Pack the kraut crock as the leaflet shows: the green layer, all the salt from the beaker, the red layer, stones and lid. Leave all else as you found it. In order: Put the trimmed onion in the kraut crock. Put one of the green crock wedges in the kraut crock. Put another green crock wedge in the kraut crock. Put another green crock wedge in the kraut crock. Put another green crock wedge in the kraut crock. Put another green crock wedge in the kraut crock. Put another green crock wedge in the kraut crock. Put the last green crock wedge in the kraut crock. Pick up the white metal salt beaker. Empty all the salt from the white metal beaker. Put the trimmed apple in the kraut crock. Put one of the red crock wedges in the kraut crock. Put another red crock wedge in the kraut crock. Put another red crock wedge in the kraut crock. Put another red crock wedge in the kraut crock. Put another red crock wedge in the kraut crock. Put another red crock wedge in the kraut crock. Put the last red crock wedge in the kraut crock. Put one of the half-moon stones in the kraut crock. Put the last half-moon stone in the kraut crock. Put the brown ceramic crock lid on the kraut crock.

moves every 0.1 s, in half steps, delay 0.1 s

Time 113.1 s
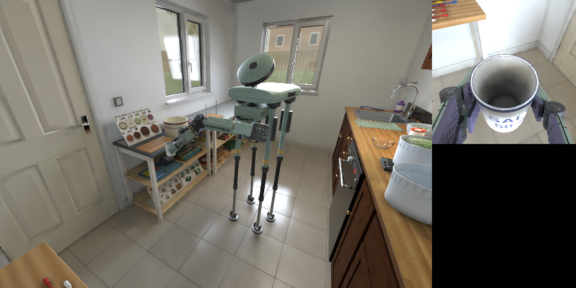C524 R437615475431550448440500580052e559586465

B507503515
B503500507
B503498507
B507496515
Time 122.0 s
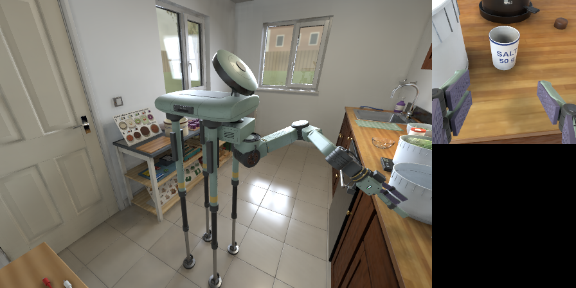C524 R664620372570550450442500419076e623592494

hold
R476498501504502506540
R445494503510506513540
R410488504517512522540
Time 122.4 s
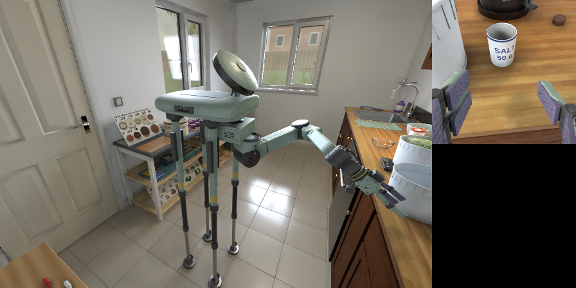C524 R659619373567555450440500420081e622589494

R387488506523514529539e489458489
R374488507526516532500e504486476
R370488507528516531500e512494461
R365486507530516532500e507478451
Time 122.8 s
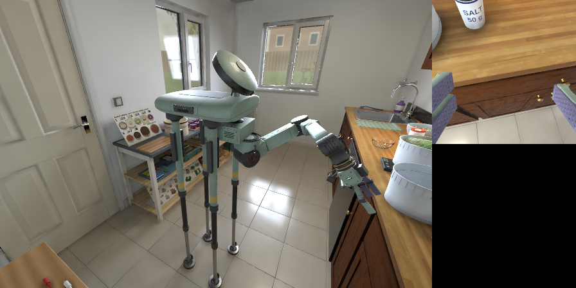C524 R633617374548575455432500427114e622584489

R367484508531516530500e511482437
R367484508533516531500e517494423
R370488507533516531500e508484417
R371486508534516529500
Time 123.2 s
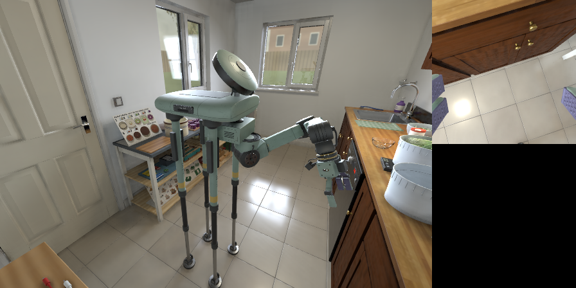C524 R604613376525592470424500435120e624580475

R369484509534518527500
R367484508535518525500
R369484509535516525500
R369484509535516525500
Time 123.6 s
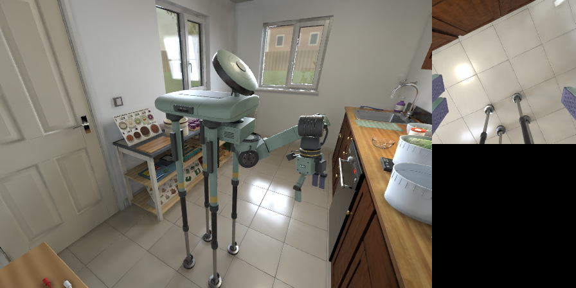C524 R576610378506600492416500445120e621573456

R380484509532514522500e478490400
R404488508528512516500e484508407
R435492506519508512500e488512430
R469496502510504506500
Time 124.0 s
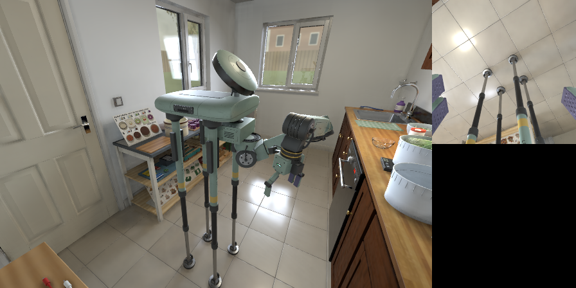C524 R556607380494599511412501453120e617572438

R489498500
hold
hold
hold
hold
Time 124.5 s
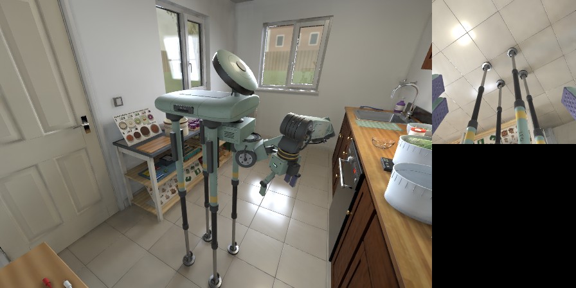C524 R555607380493599513412500453120e616572437

hold
R500502500
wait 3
B499501497
B496505490
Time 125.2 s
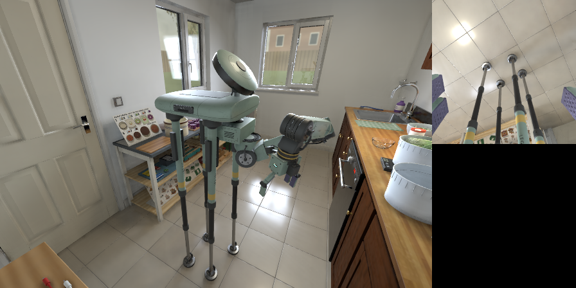C524 R554607380493599513412500453120e616572436

B493510481
B489516470
B485521459
B482525451
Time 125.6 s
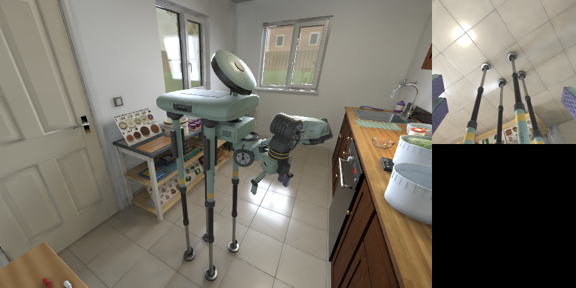C524 R544607383494599514408500461120e611572434

B480528444
B478532437
B476535431
B475537427
